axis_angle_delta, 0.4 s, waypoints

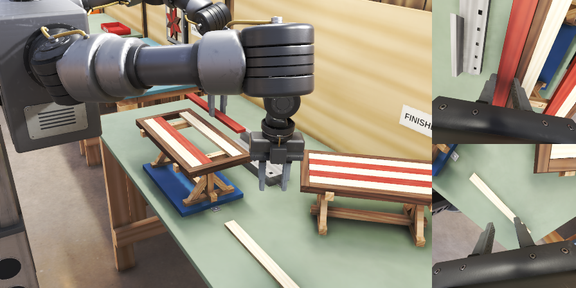R 441 -390 204, 0 0 -100, 87 -50 0, 38. L 546 41 199, 0 0 -100, -100 0 0, 29. Base. Camera -66 -1016 714, 44 77 -46, 87 -49 1

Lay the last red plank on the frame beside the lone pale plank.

right position: 0.0 0.0 0.0
left position: -6.2 -4.9 0.3; rotation: 0.91 0.04 0.42 1.3; gripper: 0.0
base: 0.0 0.0 0.0
